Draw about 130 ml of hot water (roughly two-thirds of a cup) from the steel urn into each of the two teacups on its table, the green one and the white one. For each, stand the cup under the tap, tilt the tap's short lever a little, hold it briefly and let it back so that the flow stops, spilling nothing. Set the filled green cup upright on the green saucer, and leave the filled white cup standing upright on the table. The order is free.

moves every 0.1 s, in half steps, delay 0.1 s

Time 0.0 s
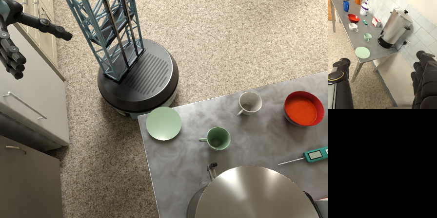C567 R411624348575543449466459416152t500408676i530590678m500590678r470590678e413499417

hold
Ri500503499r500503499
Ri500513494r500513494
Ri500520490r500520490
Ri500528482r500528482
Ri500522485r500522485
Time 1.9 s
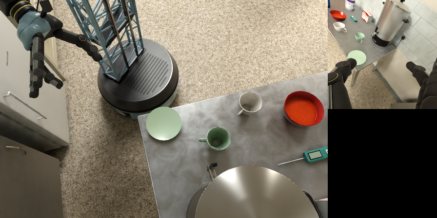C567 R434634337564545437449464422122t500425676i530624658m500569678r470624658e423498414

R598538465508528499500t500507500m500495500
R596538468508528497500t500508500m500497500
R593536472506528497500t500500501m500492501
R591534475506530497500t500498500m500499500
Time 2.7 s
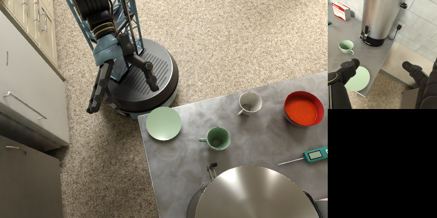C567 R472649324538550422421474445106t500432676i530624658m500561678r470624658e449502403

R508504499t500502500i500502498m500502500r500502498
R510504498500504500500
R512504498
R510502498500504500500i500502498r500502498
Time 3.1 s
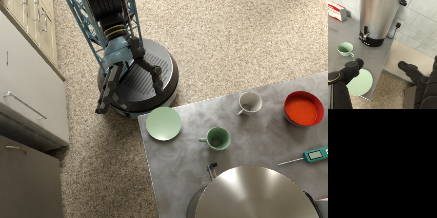C567 R476651324534550420418475449091t500440676i530623659m500554678r470623659e453503402

R508502499502504500500
R510504498e522502500
R510504498500502500500e526504500
R510504498500504498500e524504500
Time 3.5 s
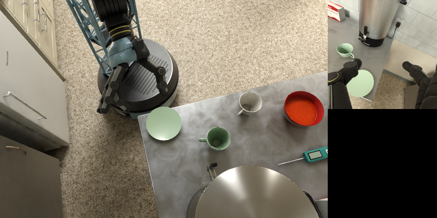C567 R478652323532551420416476451101t500437676i530625657m500561678r470625657e456503402

R508504499e535504500
R508508501502504500500e557506501
R510510500502504500500e576510504
R510506500502504500500e583512510
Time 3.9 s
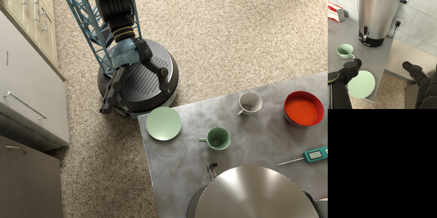C567 R480653323531551420415477453101t500437676i530625657m500561678r470625657e464505402

R510500498500504500500e584512516
R510496498498504500500e582512519
R510502498500504500500e582518517
R508508499502504500500e584524514
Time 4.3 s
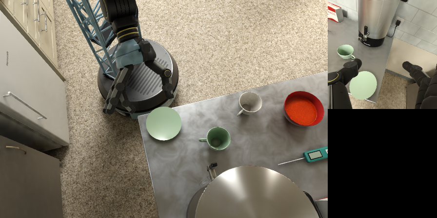C567 R482653323529551419414478455101t500437676i530625657m500561678r470625657e484508405

R508508499500506500500e584526516
R510502498e585528522
R512496498498504500500e586528528
R514502498500504500500e596538530
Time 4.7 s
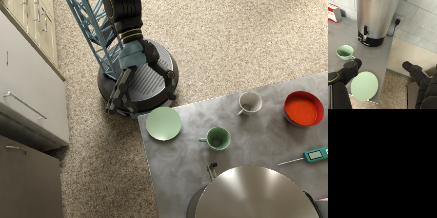C567 R484655323527552419412478457101t500437676i530625657m500561678r470625657e497512408

R514506500500506500500e610552536
R516504499500506498500e617562543
R516502499500506498500e611564546
R516504497500508500500e601570548
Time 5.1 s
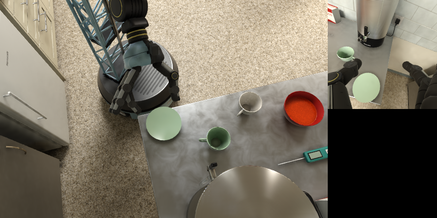C567 R486655322525552418411480459101t500437676i530625657m500561678r470625657e518522415

R516504497498508500500e595570549
R516504499498506500500e585570549
R516504499500506498500e574568544
R514506498500506498500e566566544
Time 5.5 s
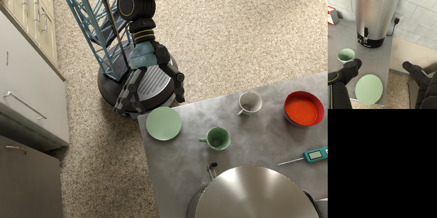C567 R490656322522552417409480464101t500437676i530625657m500561678r470625657e541539427

R516504497500506498500e560562545
R516506499500506500500e552558544
R514504500500506500500e545554541
R516506499500508498500e548562547
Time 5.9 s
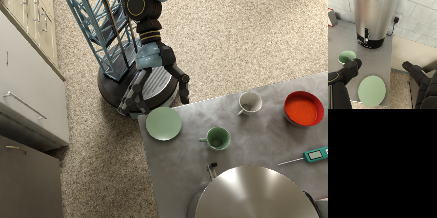C567 R493657322519552417407482467101t500437676i530625657m500561678r470625657e550548433

R528510497500512498500e558582567
R540514499502516498500e561594587
R547514500501516496500e551584587
R546514498501518496500e536564581
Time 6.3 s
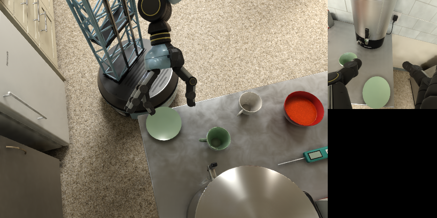C567 R498659321514553416405483474101t500437676i530625657m500561678r470625657e561563446

R558522496501526494500e529552588
R577528497501534492500e519536592
R587532502503536491500e512522583
R584532502503536491500e507514566
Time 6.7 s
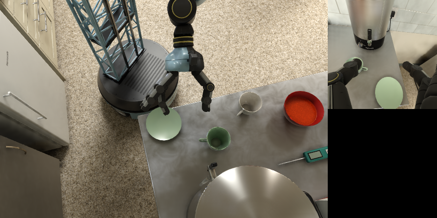C567 R510664321501553416401489492101t500437676i530625657m500561678r470625657e567573464

R581530501500536490500e501500540
R581532501500536490500e497488519
R581534501500536490500
R577534499499536492500
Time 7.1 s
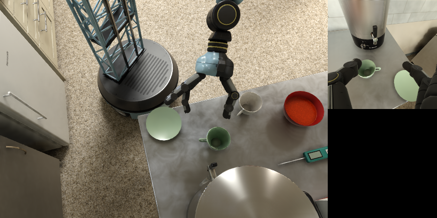C567 R527670321483555418402496518101t500437676i530625657m500561678r470625657e567574473

R575536500501536494500e487460447
R569538499502532498500e483458426
R549536492502524500500e487476425
R529534491502516500500e492492439
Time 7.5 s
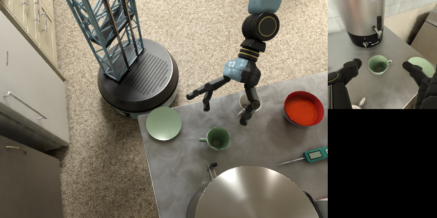C567 R543678322465556425409500542102t500437676i530625657m500561678r470625657e565568464

R513522496502508498500
R504508499
hold
hold
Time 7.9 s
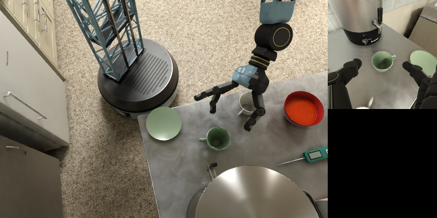C567 R547683321459556428413500549102t500437676i530625657m500561678r470625657e564567456

R495512493500500502500e497502484
R491528485e497508468
R486544478e497516456
R484552476502500500500
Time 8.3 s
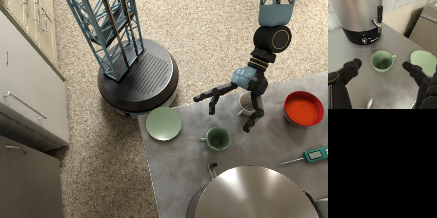C567 R546685319459556428413500549102t500437676i530625657m500561678r470625657e564568452

R481556473
R481556473e501538457
R481550473e499534460
R484544474
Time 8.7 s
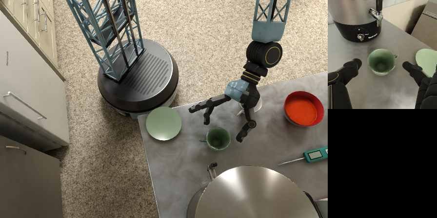C567 R543697314459556428413499550102t500437676i530625657m500561678r470625657e564575443

R487534480
R491524485
R494510491
hold
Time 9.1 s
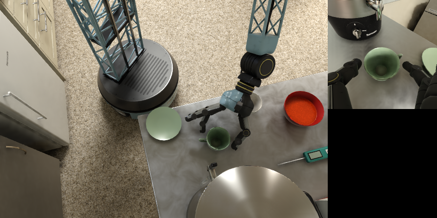C567 R540704309459556428413499549102t500437676i530625657m500561678r470625657e564582437

hold
hold
R500500500t500504500m500498500
Rt500508500m500494500
Rt500511500m500491500
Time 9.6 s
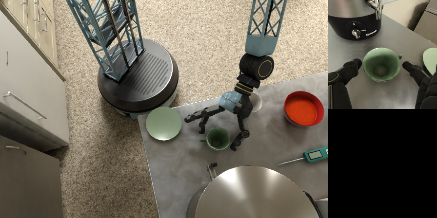C567 R540704309459557428413499549101t500437676i530625657m500561678r470625657e564582437

Rt500510500m500489500
Rm500488500
Rt500505500m500488500
Rt500494500m500499500
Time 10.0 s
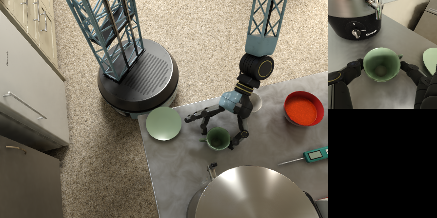C567 R540705309459557428413499549078t500448676i530625657m500549678r470625657e564582437

Rt500499500i500495504m500492499r500495504
Rt500506500i500493506m500485498r500493506
Rt500511499i500493506m500480497r500493506
R500498500t500516498i500492506m500478496r500492506
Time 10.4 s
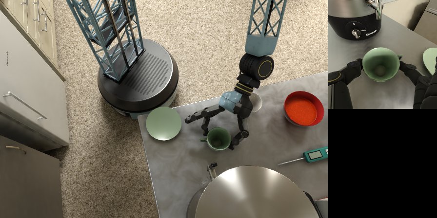C567 R540705309459557428413499549076t500445676i530621660m500544677r470621660e564582438

R498486498t500518498i500492506m500478496r500492506
R495474495500496498500i500492506r500492506
R488470490500486498500i500492505m500477496r500492505
R483476485500478500500i500492505r500492505
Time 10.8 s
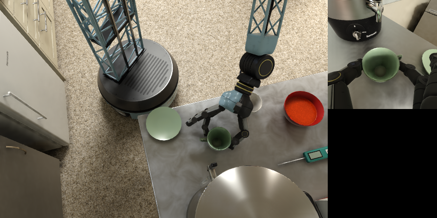C567 R539702308460557428413500548073t500447676i530612667m500543677r470612667e564580438

R479486481500474500500i500492505r500492505
R477496482500474500500i500492505r500492505
R477500484498474500500i500492504r500492504
R481498483498474500500e521634565
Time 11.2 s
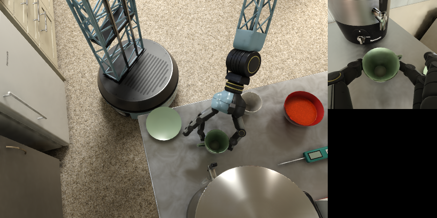C567 R535699304473557422405500532073t500447676i530603672m500543678r470603672e568590448

R483498481498474500500e508628547
R480500477498472500500i500496501r500496501e499624529
R476504476500468500500e489628510
R473502472500464500500e480626491
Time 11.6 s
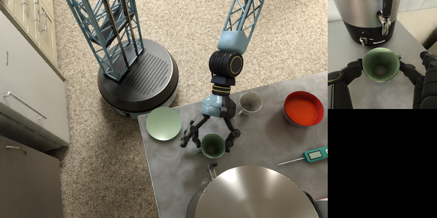C567 R531700299491557418401500511073t500447676i530596676m500543678r470596676e570622458

R470502468498464500500e474618476
R473506460498466500500e469606459
R481510448498470498500e466588441
R489512445500478498500e469558436
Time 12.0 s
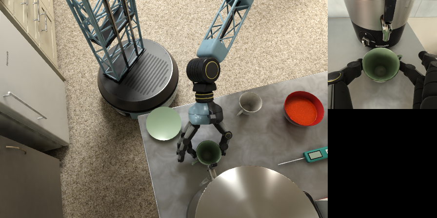C567 R527700293509557418401500489073t500447676i530594676m500543678r470594676e565639453

R494518454500488498500
R499520472
R502520486
R501514494500500500500
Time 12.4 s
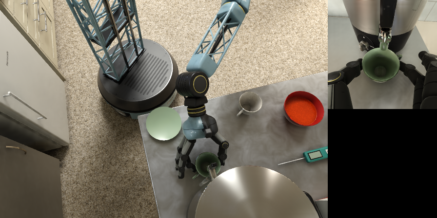C567 R526703284518557420402500479073t500447676i530594676m500543678r470594676e561647443

hold
hold
R498502500
hold
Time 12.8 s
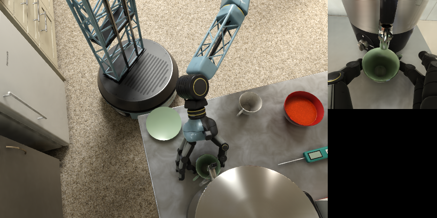C567 R526705283518557420402500479073t500447676i530594676m500543678r470594676e560648443

Rt500508499m500488498
Rt500501500m500500501
R500500498500500502500t500499500m500501500
hold
Rt500499500m500500499
Rt500498501i500502499m500501500r500502499
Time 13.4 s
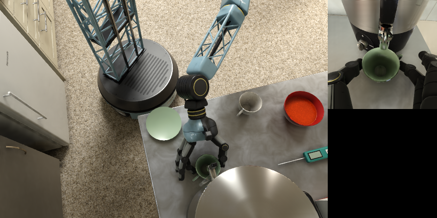C567 R526705283517557420402500479077t500445676i530594676m500545678r470594676e560648442

Rt500492501i500506498m500506500r500506498
Rt500485500i500517491m500511500r500517491
R499492506i500518490m500512500r500518490
R495482517i500516490m500511500r500516490
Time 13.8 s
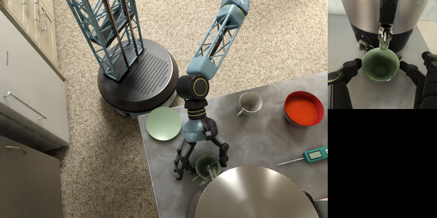C567 R526705283517557420402500479097t500434677i530607669m500554678r470607669e560648443

R493464530i500513491r500513491
R492446540t500499499i500511492r500511492
R492432538498500498500t500501499i500509493m500501500r500509493e517468532
R494428525t500502500e516466522
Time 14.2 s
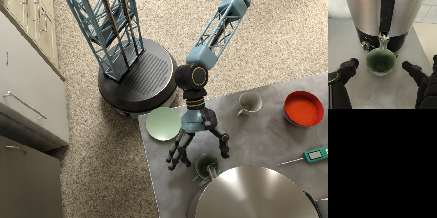C567 R524696290518557419402500479107t500430676i530621660m500560678r470621660e563644447

R497424509t500502500e513460506
R499420496498500500500t500502500e513448496
R501426492t500503500e511450492
R500444490t500503500e506460489
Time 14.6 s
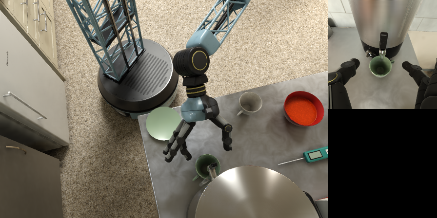C567 R524680291518555418402500479105t500432676i530624657m500560678r470624658e566635449

R503464491t500504500e503476491
R501486496t500504500
hold
hold
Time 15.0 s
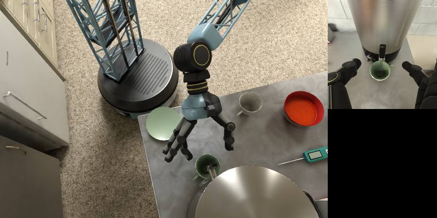C567 R524674290518555418402500479102t500436676i530624657m500560678r470624657e567629448

R500498498t500502500m500496500
R502498498t500504500m500495500
R501498496m500495500
R501498494t500504500m500495500
R501496492t500503500m500495500
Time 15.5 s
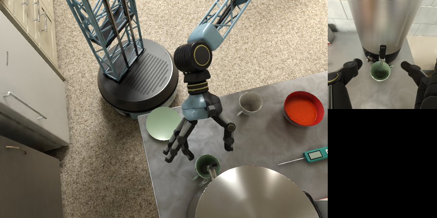C567 R524674290518555418402500479094t500439676i530624657m500556678r470624657e566629447

R502496489t500503500m500495500
R502496489t500503500m500495500
R502496488t500504500m500495500
R502494488m500495500
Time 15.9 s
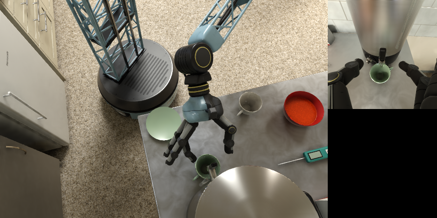C567 R525673288518555418402500479086t500442676i530624657m500551678r470624657e566628445

R504494487t500504500m500495500
R504496487t500505500m500495500
R502496488t500505500m500495500
R502496488t500505500m500495500
